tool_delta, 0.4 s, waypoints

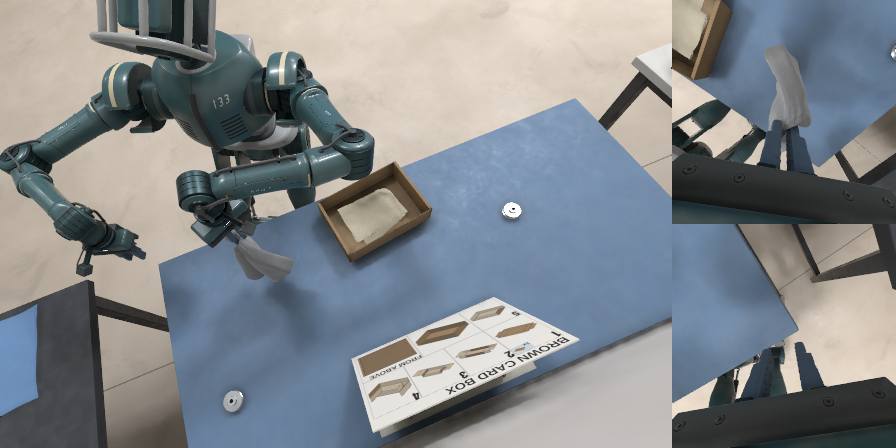R -653 844 326, 0 100 0, -100 0 -4, 28. L -308 716 312, -1 100 0, -68 0 -74, 8. Base. Camera 1776, -10 90 42, 99 11 0

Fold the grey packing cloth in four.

R500500500 L512509501499501491499 B500500500
